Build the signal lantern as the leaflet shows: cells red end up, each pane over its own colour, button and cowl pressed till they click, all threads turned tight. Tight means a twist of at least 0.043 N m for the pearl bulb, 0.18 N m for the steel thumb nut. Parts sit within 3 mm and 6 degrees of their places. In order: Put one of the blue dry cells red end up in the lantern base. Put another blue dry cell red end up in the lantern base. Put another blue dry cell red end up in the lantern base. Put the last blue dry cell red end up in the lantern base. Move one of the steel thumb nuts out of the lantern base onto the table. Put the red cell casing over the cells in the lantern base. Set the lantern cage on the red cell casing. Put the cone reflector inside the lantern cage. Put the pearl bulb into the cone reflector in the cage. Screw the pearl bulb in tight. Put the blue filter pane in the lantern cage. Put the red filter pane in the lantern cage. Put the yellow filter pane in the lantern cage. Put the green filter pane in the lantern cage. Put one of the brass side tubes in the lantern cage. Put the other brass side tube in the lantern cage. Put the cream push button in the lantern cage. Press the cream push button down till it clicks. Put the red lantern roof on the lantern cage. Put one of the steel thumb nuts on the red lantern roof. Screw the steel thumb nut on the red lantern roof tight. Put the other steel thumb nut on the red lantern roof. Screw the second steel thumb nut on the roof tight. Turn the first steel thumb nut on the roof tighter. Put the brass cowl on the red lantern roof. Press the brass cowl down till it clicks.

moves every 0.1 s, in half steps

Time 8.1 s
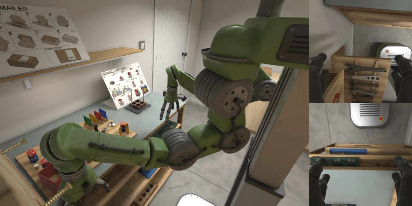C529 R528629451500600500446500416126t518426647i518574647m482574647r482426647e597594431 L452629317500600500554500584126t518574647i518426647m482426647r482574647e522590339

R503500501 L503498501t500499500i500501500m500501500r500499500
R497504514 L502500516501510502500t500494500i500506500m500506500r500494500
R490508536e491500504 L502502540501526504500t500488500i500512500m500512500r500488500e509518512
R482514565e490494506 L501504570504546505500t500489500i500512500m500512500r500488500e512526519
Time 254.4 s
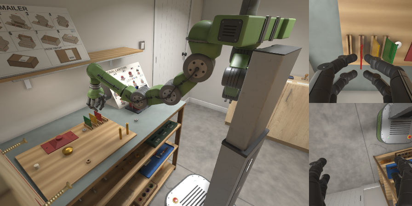C529 R659638528500600500424500435126t518426647i518574647m482574647r482426647e621597465 L413631465487599509442500419012t519514647i518486647m482486647r482514647e488592430

hold
Le504468499
L502498499500500500500
hold
L502502499
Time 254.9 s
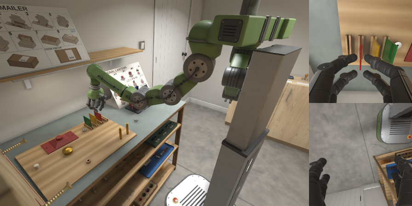C529 R659638528500600500424500435126t518426647i518574647m482574647r482426647e621597465 L413631465487599509442500419012t519514647i518486647m482486647r482514647e489593430

L503516500
L504530502499498498500
L506536501
L503530500500500500500
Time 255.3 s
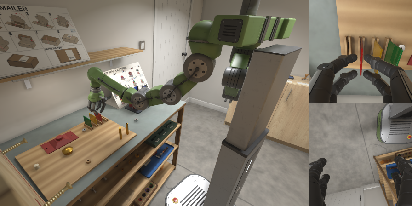C529 R659638528500600500424500435126t518426647i518574647m482574647r482426647e621597465 L413636466488599509443500418012t519514647i518486647m482486647r482514647e489594430

L502520499
L502506499
hold
hold
hold
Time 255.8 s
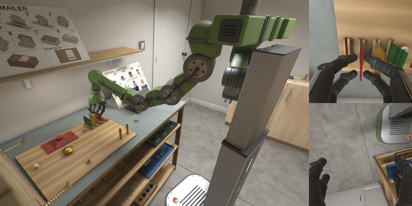C529 R659638528500600500424500435126t518426647i518574647m482574647r482426647e621597465 L413639466488599509442500418012t519514647i518486647m482486647r482514647e490595430

hold
L503498500
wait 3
Lt500494500i500506500m500505500r500495500
hold
Lt500494500i500506500m500505500r500495500
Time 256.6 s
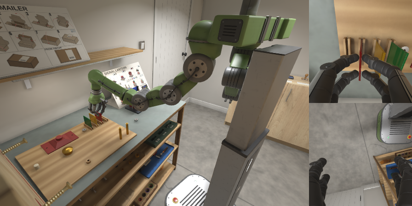C529 R659638528500600500424500435126t518426647i518574647m482574647r482426647e621597465 L413639466488599509442500418003t519509647i518490647m482490647r482510647e490595430

Lt500494500i500507499m500505500r500495500
Lt500499500i500502499m500501500r500495500
L503498500t500496498i500506497m500505498r500495498
Lt500491495i500514493m500513493r500489494
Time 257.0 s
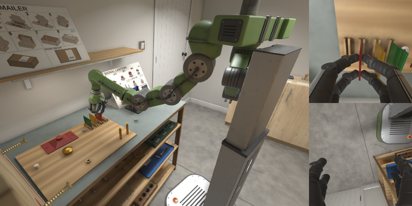C529 R659638528500600500424500435126t518426647i518574647m482574647r482426647e621597465 L413639466488599509442500418001t519508647i518491647m482491647r482507647e490595430

Lt500486492i500521489m500520489r500483490
Lt500486492i500521489m500521489r500482490
L502486499t500486493m500519490
L502468499i500520490
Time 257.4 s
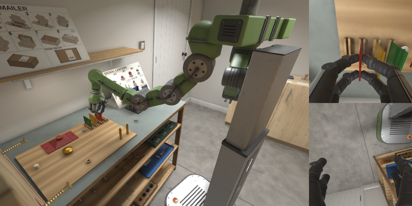C529 R659638528500600500424500435126t518426647i518574647m482574647r482426647e621597465 L413638466488599509442500418000t519507646i518492646m482492646r482507646e490595430

L507452502500504500500
L519446511500510500500
L536442523501522502500
L555440541501536502500
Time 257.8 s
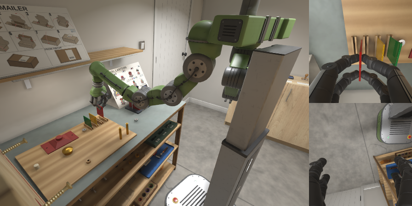C529 R659638528500600500424500435126t518426647i518574647m482574647r482426647e621597465 L418627469488599511434500425000t519507646i518492646m482492646r482507646e490593431

L569438553500546500500
L575434558500550500500
L577434557500552500500
L577436557502552499500
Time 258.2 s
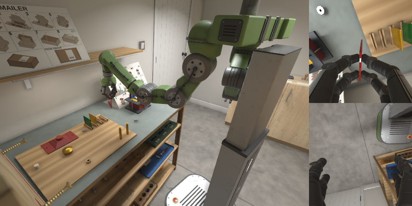C529 R659638528500600500424500435126t518426647i518574647m482574647r482426647e621597465 L433614481491599514412499453000t519507646i518492646m482492646r482507646e496589436

L576436560502552499500
L575436558502552499500
L576436560502554499500
L576438560502554499500
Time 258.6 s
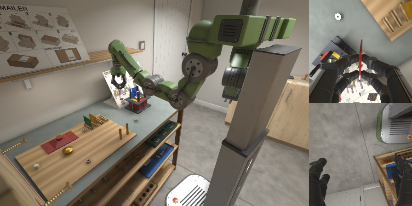C529 R659638528500600500424500435126t518426647i518574647m482574647r482426647e621597465 L449601494498598518401500488000t519507646i518492646m482492646r482507646e502579440

L579446563502554499500
L583458562500554500500
L587474564500556500500
L590492564500556500500
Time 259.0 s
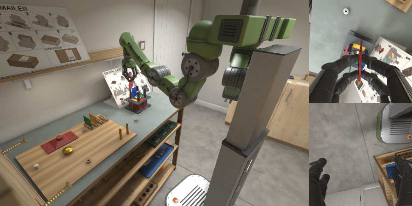C529 R659638528500600500424500435126t518426647i518574647m482574647r482426647e621597465 L466594507504598517404500528000t519507646i518492646m482492646r482507646e509568445

L586508560497552500500
L580516552497548500500
L562520538498536501500
L537526522500522500500
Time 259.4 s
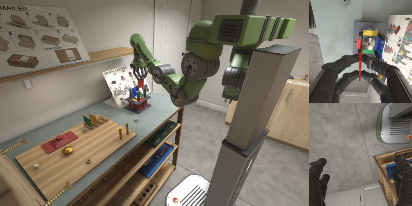C529 R660638528500600500424500435126t518426647i518574647m482574647r482426647e621597465 L481598517508599513416500555000t519507646i518492646m482492646r482507646e515567450

L516522508
L504512499
hold
hold
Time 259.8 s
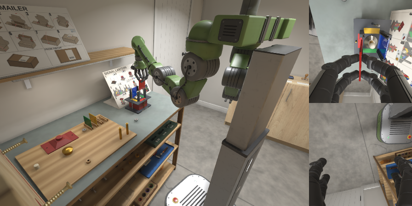C529 R659638528500600500424500435126t518426647i518574647m482574647r482426647e621597465 L482600517509599513418500557000t519507646i518492646m482492646r482507646e516570451

hold
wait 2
L498498497
hold
hold
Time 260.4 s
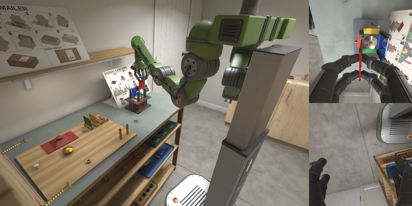C529 R659638528500600500424500435126t518426647i518574647m482574647r482426647e621597465 L481600517509599513417500556000t519507646i518492646m482492646r482507646e516569451

hold
L502500496
L502502496499500498500
L499502496495502496500
L499504496e494484505
